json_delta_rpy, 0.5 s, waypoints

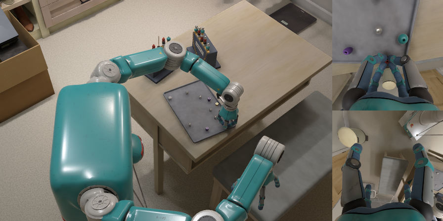R 528 -178 301, 0 0 -100, 0 100 0, 126, tips 0 -73 123, 72 0 123, 0 72 123, -72 0 123. L 544 274 29, 0 -1 -100, 40 92 -1, 7, tips 0 10 123, 10 0 123, 0 -11 123, -10 0 123. Base. Camera 173 -791 1514, 6 61 -79, 100 -8 1

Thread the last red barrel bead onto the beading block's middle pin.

{"right": {"position": {"x": -0.4, "y": 0.0, "z": 0.3}, "rotation": {"roll": 0.0, "pitch": -0.1, "yaw": 0.0}, "thumb": {"thumb_x": 0.0, "thumb_y": 0.1, "thumb_z": 0.0}, "middle": {"middle_x": 0.0, "middle_y": -0.1, "middle_z": 0.0}, "ring": {"ring_x": 0.1, "ring_y": 0.0, "ring_z": 0.0}}, "left": {"position": {"x": -21.4, "y": 32.4, "z": 76.1}, "rotation": {"roll": 0.0, "pitch": -0.1, "yaw": 3.2}, "grip": 0.00, "thumb": {"thumb_x": 0.0, "thumb_y": -8.8, "thumb_z": -4.9}, "index": {"index_x": -13.0, "index_y": 0.0, "index_z": -7.5}, "middle": {"middle_x": 0.0, "middle_y": 13.0, "middle_z": -7.6}, "ring": {"ring_x": 13.1, "ring_y": 0.0, "ring_z": -7.6}}, "base": {"forward": 0.2, "left": 0.0, "turn_left": 0.0}}
